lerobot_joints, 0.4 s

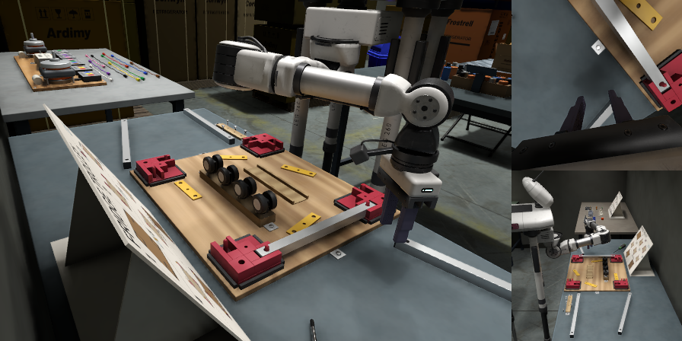R joints 11 101 -88 109 -79 89 -37, 576 331 68, 0 0 -100, -70 -71 0, 42. Torso joints 559. Base. Camera 1131 445 420, -71 -55 -45, -63 78 5
{"j1.pos": 10.6, "j2.pos": 100.6, "j3.pos": -88.0, "j4.pos": 108.9, "j5.pos": -79.5, "j6.pos": 88.5, "j7.pos": -37.1, "grip.pos": 39, "t1.pos": 558.9, "forward.pos": 0.0, "left.pos": 0.0, "turn_left.pos": 0.0}

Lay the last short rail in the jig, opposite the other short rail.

{"j1.pos": -6.8, "j2.pos": 101.8, "j3.pos": -91.9, "j4.pos": 95.4, "j5.pos": -78.7, "j6.pos": 86.8, "j7.pos": -6.9, "grip.pos": 39, "t1.pos": 559.0, "forward.pos": 0.0, "left.pos": 0.0, "turn_left.pos": 0.0}
